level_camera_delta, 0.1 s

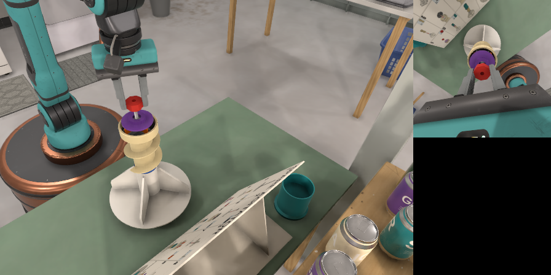R -144 370 490, 0 100 0, -96 0 -27, 33. Base. Camera 724, 1 69 72, 100 -2 0

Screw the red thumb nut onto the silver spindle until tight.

R501508499500500500497
